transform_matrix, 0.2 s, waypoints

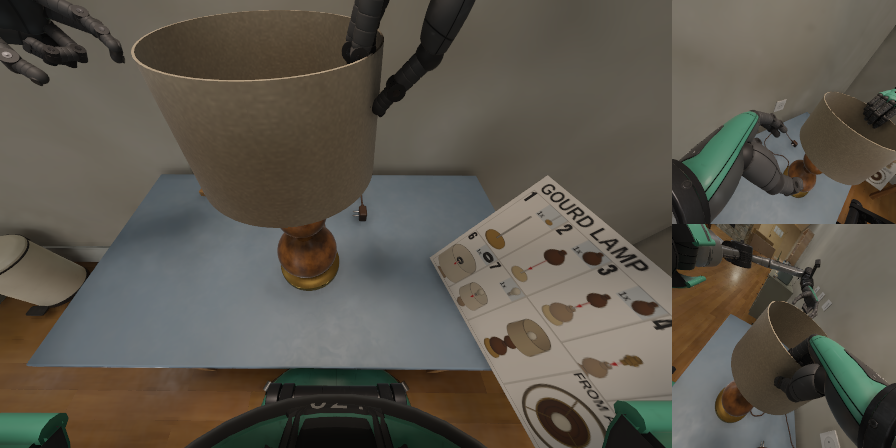R 372 -37 448, 2 25 -97, 18 95 25, 0, tips 16 39 124, 22 54 125, 3 50 125, -13 50 122, -27 58 109. L 469 321 451, -35 -74 -57, -91 42 0, 75, tips 15 -2 124, 24 -91 125, 7 -92 125, -10 -40 66, -21 -39 60. Base. Head 0 45. Camera 142 0 550, 60 0 -80, 0 -100 0
right matrix: -0.984 0.177 0.018 0.372 0.176 0.952 0.251 -0.037 0.028 0.250 -0.968 0.448; gripper: 0.000; thumb: 0.016 0.039 0.124; index: 0.022 0.054 0.125; middle: 0.003 0.050 0.125; ring: -0.013 0.050 0.122; little: -0.027 0.058 0.109
left matrix: -0.243 -0.906 -0.345 0.469 -0.519 0.422 -0.743 0.321 0.819 -0.002 -0.573 0.451; gripper: 0.075; thumb: 0.015 -0.002 0.124; index: 0.024 -0.091 0.125; middle: 0.007 -0.092 0.125; ring: -0.010 -0.040 0.066; little: -0.021 -0.039 0.060
base: 0.000 0.000 0.000
head: 0.001 0.785

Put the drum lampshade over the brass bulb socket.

right matrix: -0.984 0.176 0.021 0.372 0.176 0.951 0.255 -0.037 0.026 0.255 -0.967 0.447; thumb: 0.015 0.076 0.103; index: 0.020 0.033 0.115; middle: 0.005 0.038 0.118; ring: -0.012 0.046 0.120
left matrix: -0.243 -0.907 -0.345 0.469 -0.519 0.422 -0.743 0.321 0.819 -0.002 -0.573 0.451; index: 0.024 -0.092 0.125
